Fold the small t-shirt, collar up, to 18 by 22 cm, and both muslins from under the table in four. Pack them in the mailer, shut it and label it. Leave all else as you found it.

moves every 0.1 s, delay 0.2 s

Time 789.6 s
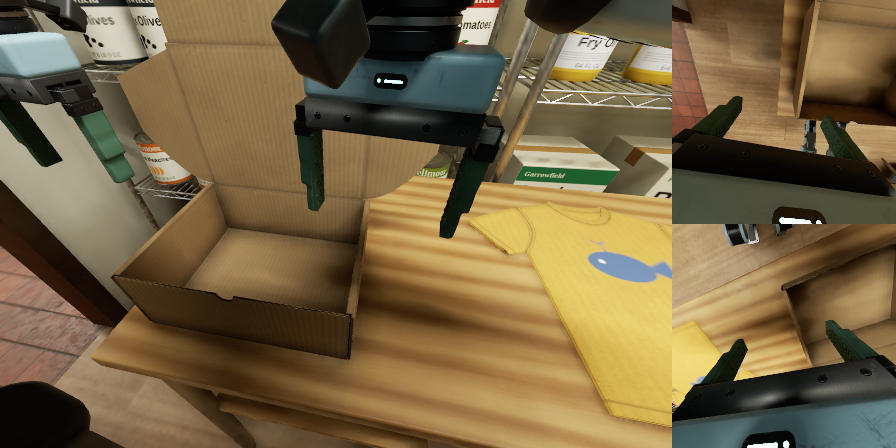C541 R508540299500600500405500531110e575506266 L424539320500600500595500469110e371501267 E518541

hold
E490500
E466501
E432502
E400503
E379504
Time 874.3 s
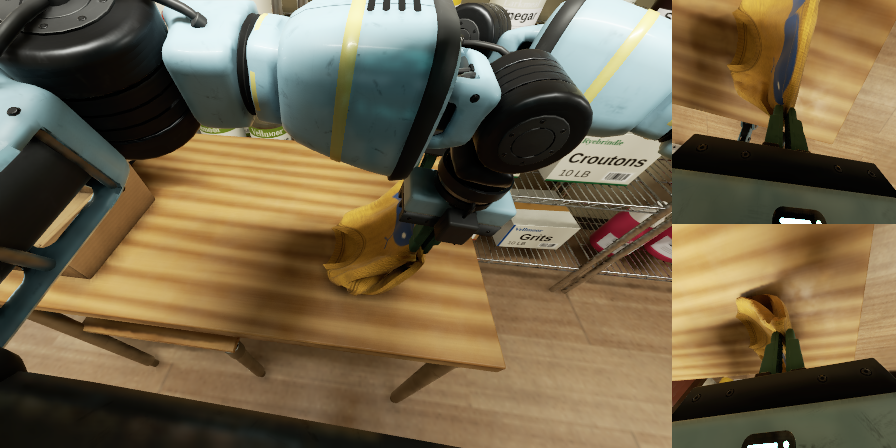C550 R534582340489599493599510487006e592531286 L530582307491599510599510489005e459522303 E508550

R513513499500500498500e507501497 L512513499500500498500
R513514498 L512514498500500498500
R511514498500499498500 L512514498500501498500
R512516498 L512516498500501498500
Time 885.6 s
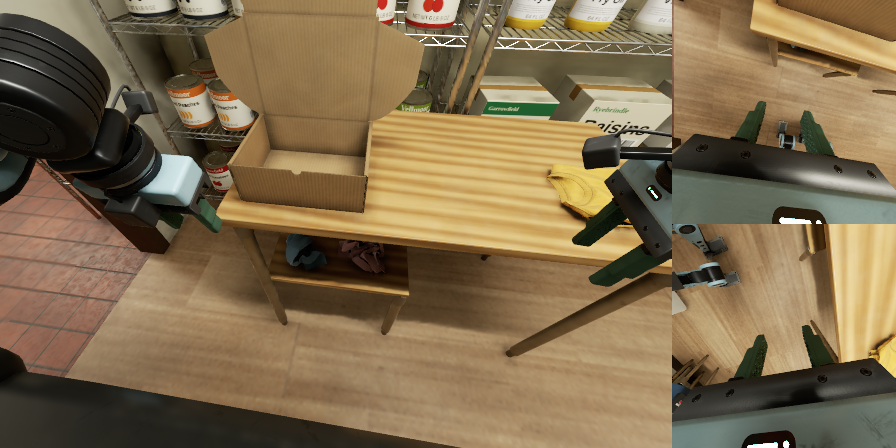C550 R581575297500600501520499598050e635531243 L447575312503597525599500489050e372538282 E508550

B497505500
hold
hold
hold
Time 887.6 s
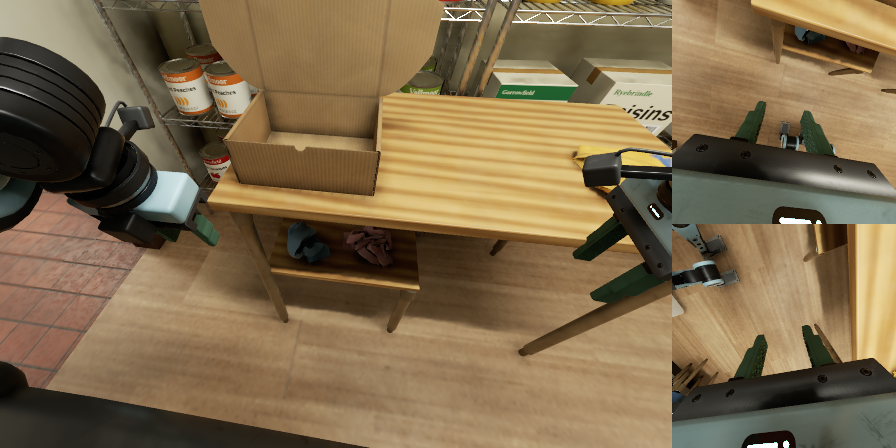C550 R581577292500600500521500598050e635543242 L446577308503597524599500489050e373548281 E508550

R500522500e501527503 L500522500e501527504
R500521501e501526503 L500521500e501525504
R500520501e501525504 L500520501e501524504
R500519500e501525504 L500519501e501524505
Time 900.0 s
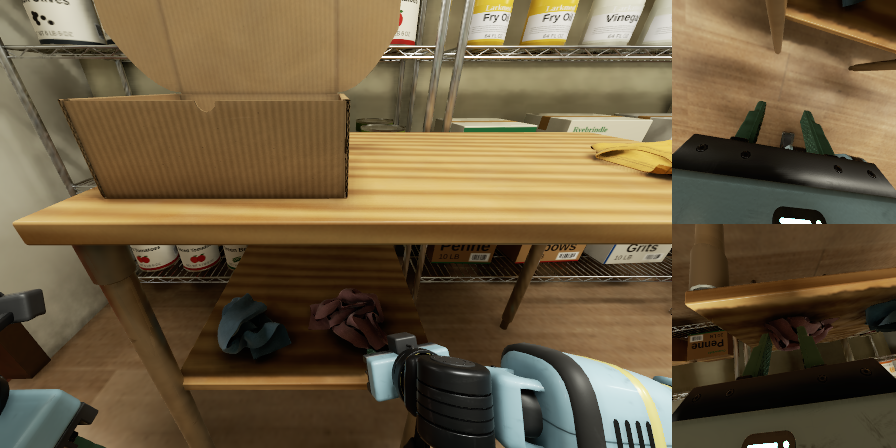C528 R517607329486568572402500481036e600570276 L437580278500598519600500502050e370562255 E500528

R477500513499505499500
R478500513499504500500
R479501514499504500500
R480501514499505500500
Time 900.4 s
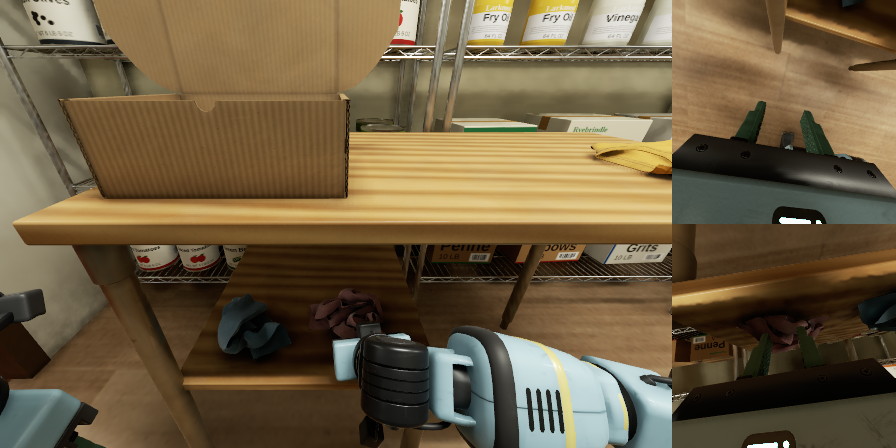C528 R507608335492570571401501488036e587571282 L437580278500598519600500502050e370562255 E500528

R480501514498504500500
R480501515496503500500
R479503517494503500500
R479505519493503500500
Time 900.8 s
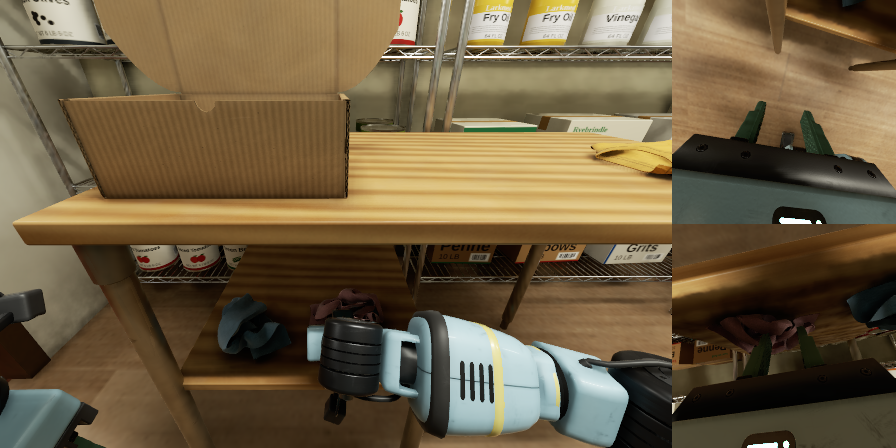C528 R498608341496572569400501494036e575571285 L437580278500598519600500502050e370562255 E500528

R482508519492502500500
R485509519492502500500
R490510518491502500500
R495510515491501500500
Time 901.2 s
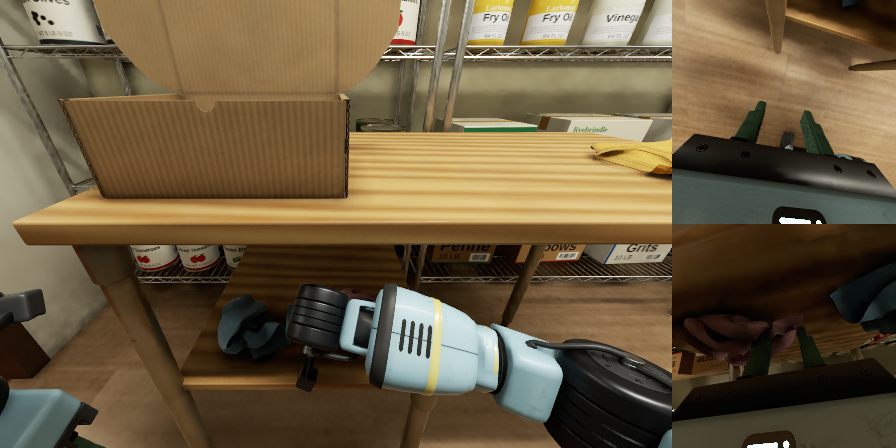C528 R490612349499580560400501498036e562569287 L437580278500598519600500502050e370562255 E500528

R499510511493500500500
R500508508494500500500
R500505504
hold
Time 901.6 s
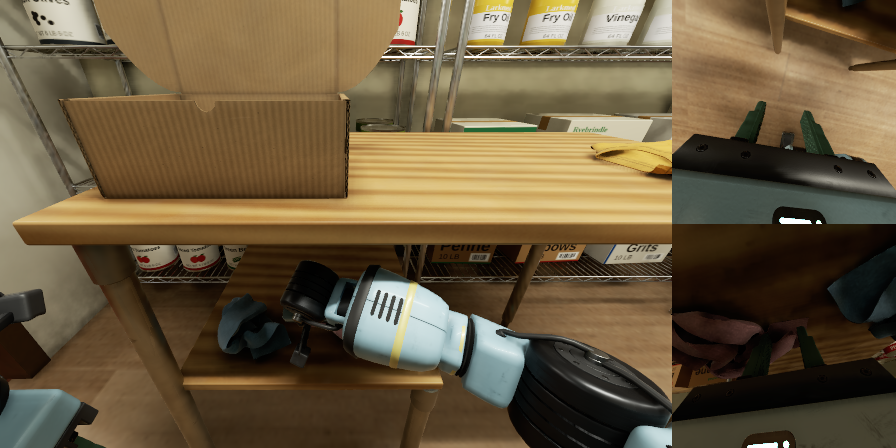C528 R489616354500586551400501499036e555568287 L437580278500598519600500502050e370562255 E500528

hold
hold
R500498499500501500500
R499495498500502500500
R498494498500502500500
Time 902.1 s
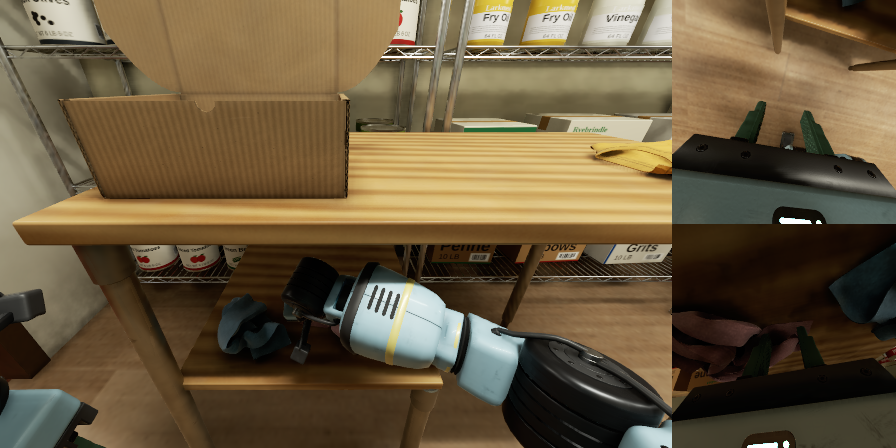C528 R489616355500587550400501499036e555568287 L437580278500598519600500502050e370562255 E500528

R497495499500503500500
R495497501500505500500
R492499503500507500500
R493501504500507500500
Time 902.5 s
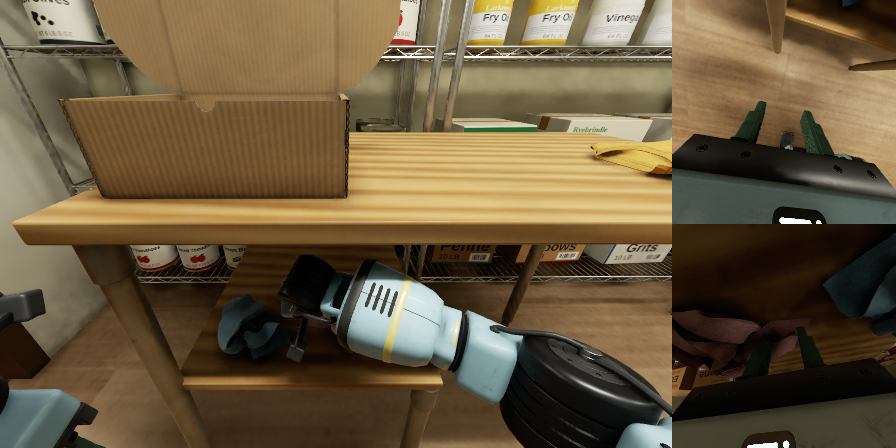C528 R488614354502587550400501503036e552566287 L437580278500598519600500502050e370562255 E500528

R494501503500506500500
R497504503
R499506503
R500507502
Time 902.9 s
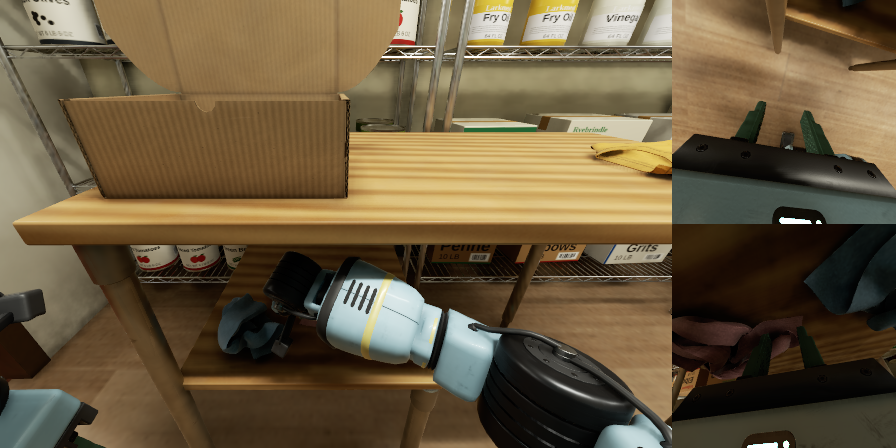C528 R485614355507587549401501512036e546566286 L437580278500598519600500502050e370562255 E500528

R500506501
R500504500
hold
hold
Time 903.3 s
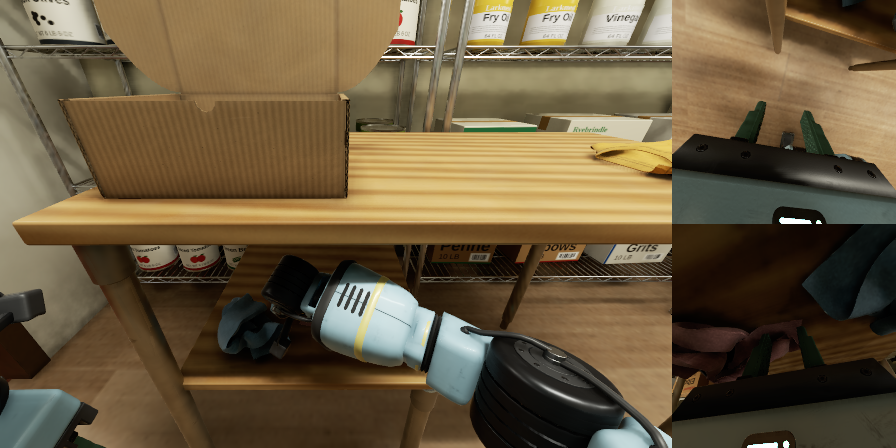C528 R485617356507587550401501513036e545567286 L437580278500598519600500502050e370562255 E500528

hold
R500501500
R500502500
hold
R500501500
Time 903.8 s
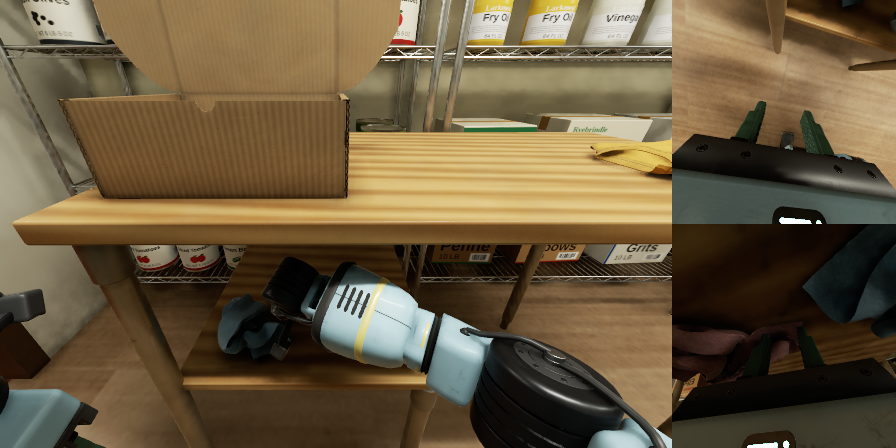C528 R485617356507587550401501512036e545567286 L437580278500598519600500502050e370562255 E500528

R500502500
hold
R500502500500501500497
R500502500500501500509
